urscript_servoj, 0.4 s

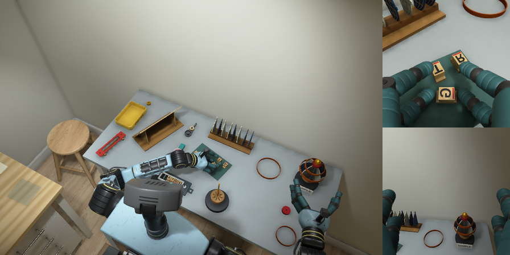R joints 18 45 60 140 -99 93 -78, 369 -390 458, 98 19 -9, 18 -98 -7, 112, tips 19 -66 131, 19 66 131, -19 66 131, -19 -66 131. L joints 29 31 -47 105 35 -47 99, 552 21 41, 60 -55 -57, -68 -74 0, 28, tips 19 22 131, 19 -22 131, -19 -22 131, -19 22 131. Torso joints 697. Base. Camera -180 -255 1366, 52 29 -80, 47 -88 -1
servoj([0.3217, 0.7925, 1.0530, 2.4378, -1.7317, 1.6212, -1.3559]) # right
rq_move(0) # right
set_thumb([0.019, -0.066, 0.131]) # right
set_index([0.019, 0.066, 0.131]) # right
set_middle([-0.019, 0.066, 0.131]) # right
set_ring([-0.019, -0.066, 0.131]) # right
servoj([0.5011, 0.5414, -0.8206, 1.8405, 0.6084, -0.8163, 1.7235]) # left
rq_move(191) # left
set_thumb([0.019, 0.022, 0.131]) # left
set_index([0.019, -0.022, 0.131]) # left
set_middle([-0.019, -0.022, 0.131]) # left
set_ring([-0.019, 0.022, 0.131]) # left
set_torso([0.697])
set_base([0.000, 0.000, 0.0000])

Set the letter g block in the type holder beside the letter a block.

servoj([0.5001, 0.5395, -0.8206, 1.8405, 0.6044, -0.8176, 1.7261]) # left
rq_move(216) # left
set_thumb([0.019, 0.016, 0.131]) # left
set_index([0.019, -0.017, 0.131]) # left
set_middle([-0.019, -0.016, 0.131]) # left
set_ring([-0.019, 0.017, 0.131]) # left
set_base([0.000, 0.000, -0.0002])
